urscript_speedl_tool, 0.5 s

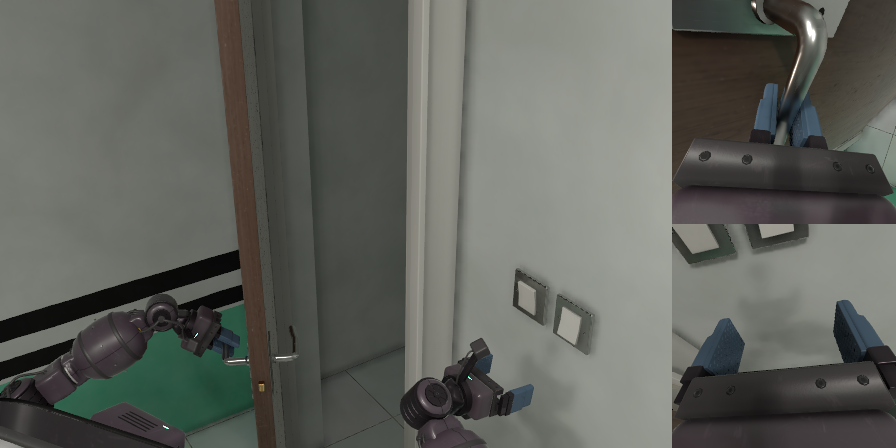R 267 899 1133, 84 14 52, 52 1 -85, 94. L -269 1068 1495, 83 55 3, -55 83 -9, 16. Camera 2084, -1 46 89, 100 3 0

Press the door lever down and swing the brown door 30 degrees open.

speedl(in_tool([0.001, 0.001, 0.001, 0.00, 0.00, 0.00]), a=5) # right
rq_move(1) # right
speedl(in_tool([-0.007, 0.039, -0.061, 0.01, 0.07, 0.09]), a=5) # left
rq_move(255) # left
